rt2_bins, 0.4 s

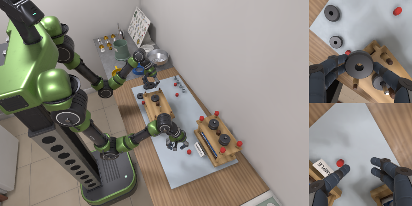R 500 -349 131, 0 0 -100, -85 53 0, 41, tips 0 -30 146, 12 29 147, -12 28 146. L 536 118 202, 0 0 -100, 61 -79 0, 48, tips 0 32 145, 12 -33 146, -12 -33 147. Base. Camera 230 -763 1085, 22 61 -76, 92 -38 -4

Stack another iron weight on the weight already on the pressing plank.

0 128 128 128 128 128 128 171 128 128 128 128 128 128 128 128 128 121 73 150 129 128 126 188 128 128 128 128 128 128 128 128 128 128 128 128
